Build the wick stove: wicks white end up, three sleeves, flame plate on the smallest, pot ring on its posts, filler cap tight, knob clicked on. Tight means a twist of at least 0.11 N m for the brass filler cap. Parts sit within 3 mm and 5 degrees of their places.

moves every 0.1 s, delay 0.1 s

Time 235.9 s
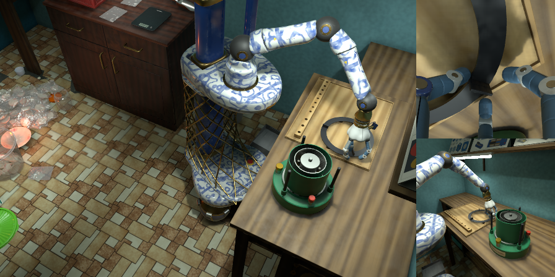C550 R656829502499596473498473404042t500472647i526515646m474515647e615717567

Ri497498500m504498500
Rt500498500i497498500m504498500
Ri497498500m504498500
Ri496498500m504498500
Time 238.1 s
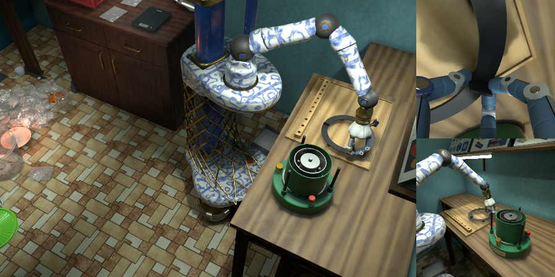C550 R656824502500596472498472404015t500474646i507508643m494508643e614714568

R497466498
R497470499
R497477499i480480481
R498487499
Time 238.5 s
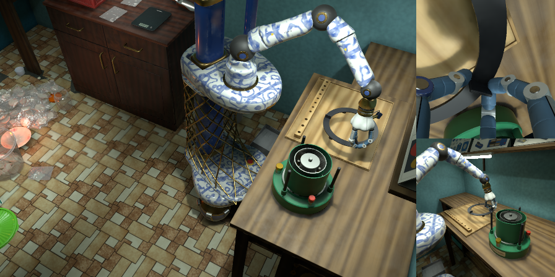C550 R655811502500596472498472404015t500474646i507508643m494508643e610706570

Rm518479482
hold
hold
hold
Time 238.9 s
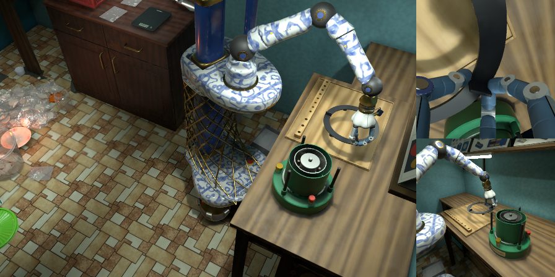C550 R654808501499596472498472404015t500474646i507508643m494508643e609704570

R496487495i481480482m517479482
R491474489
R483467480502499500500e486483492
R476466472502499500500
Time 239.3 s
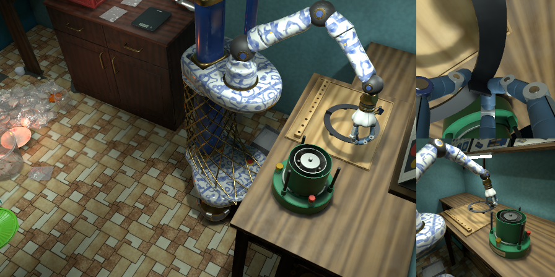C550 R652801498500596472498472404014t500473646i507507643m494507643e606699569

R473466467t500529485i483480483m517479483
R471466465501499500500
R471467464
R471468464502499500500
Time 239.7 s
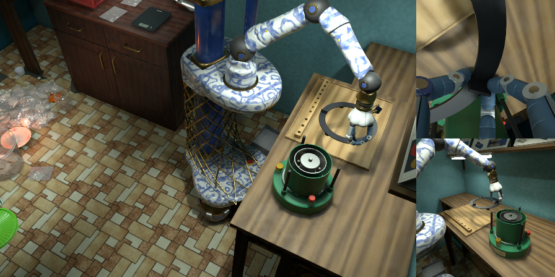C550 R642789486500596473499473404014t500473646i507507643m494507643e600694563

R470470464502499500500
R468473463501498500500i484480483m515479484
R467476463
R465478463501499500500
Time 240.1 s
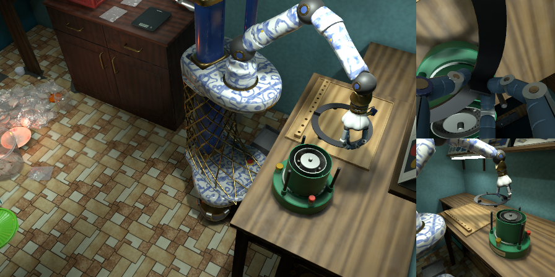C550 R627775469501597475502475403014t500473646i507507643m494507643e590689552

R464482463
R463485462500499500500
R462489462500499500500
R462493462500499500500t500529484i485479484m514479485
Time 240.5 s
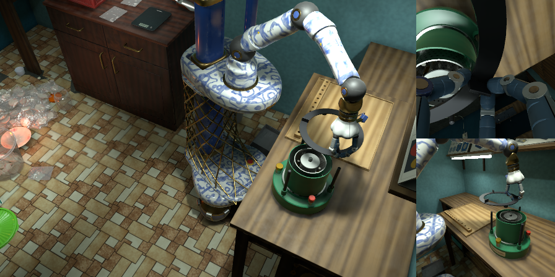C550 R614769455501597475503475403014t500473646i507507643m494507643e585689544

R464500464500499500500
R469506469501499500500
R479511479e495512483
R489514490t500530484i486480484m513479485
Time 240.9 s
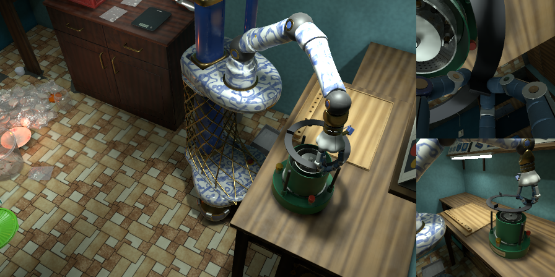C550 R599769439502597475504475403014t500473646i507507643m494507643e579693533

R497510497
hold
R500499501500500500500i486479485m512478486
R500499501
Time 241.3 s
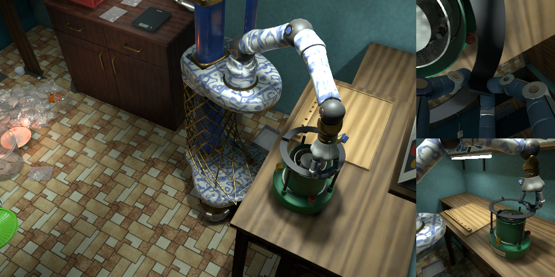C550 R596773436502597475504475403014t500473646i507507643m494507643e579696530

hold
hold
R501504500
R502510500i488479486m511478487
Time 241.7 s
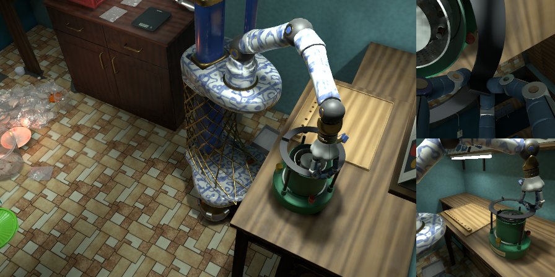C550 R596773436502597475504475403014t500473646i507506643m494506643e579696530

R502512500
R502511500
R501508500
R501507500m510478487
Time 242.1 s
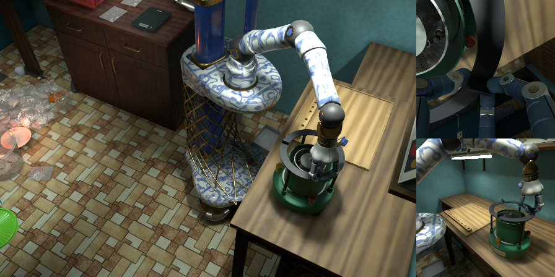C550 R597777436502597475504475403014t500473646i507506643m494506643e580697529

R500506500
R500506501
R499505501500500499500t500531483i489479486m509478487
R500504501
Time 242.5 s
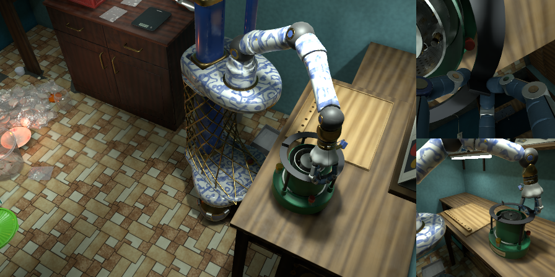C550 R598781436502597475504475403014t500473646i507506643m494506643e581698529

R500501500500500500500
R500500500
hold
hold
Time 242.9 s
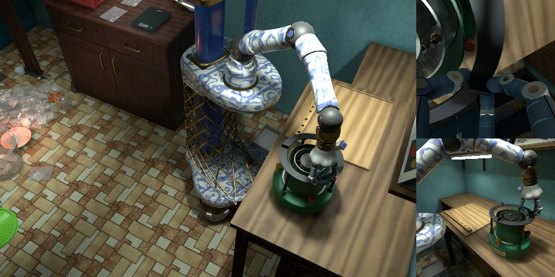C550 R598782436502596474504474404014t500473646i507506643m494506643e581698529

R499500501499500500500t500517494i493490494m506490495
Rt500501500i499500500m501500500
Rt500499500i501500500m499500500
R500500499501500500500t500498500i501501500m499501500
Rt500498499i501501499m499500499
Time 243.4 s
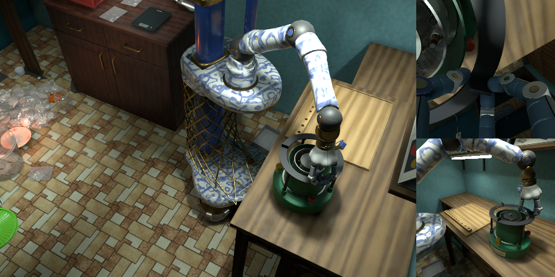C550 R597782436502596472504472404017t500471647i508507644m493507644e581697530

R500500500
Rm499500500
hold
R500495500t500494501i509504502m491505502
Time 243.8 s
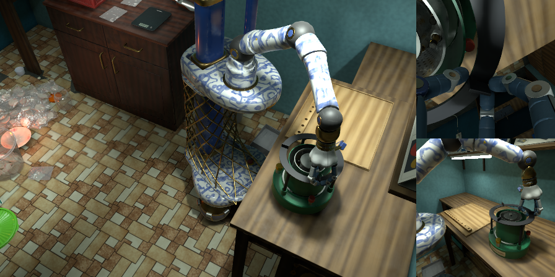C550 R597782436502596473504473404020t500469646i509508643m492507643e581698529

R500487500t500488501i519510503m480510503
R500481500t500487501i521510503m479511503
R500478501t500493500i516508502m483508502
R497477508501500500500t500499500i509504501
